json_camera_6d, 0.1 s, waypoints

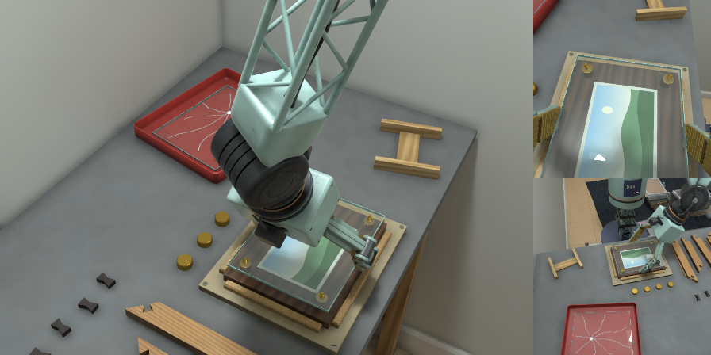R 71 97 1026, 23 35 91, 87 35 -36, 169. Camera 808, 2 -74 -68
{"arm": {"position": [0.071, 0.097, 1.026], "rotation": [0.442, -0.869, 0.222, 0.866, 0.349, -0.357], "gripper": 0.169}}

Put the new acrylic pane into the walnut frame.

{"arm": {"position": [0.071, 0.097, 1.026], "rotation": [0.434, -0.872, 0.226, 0.871, 0.342, -0.352], "gripper": 0.159}}
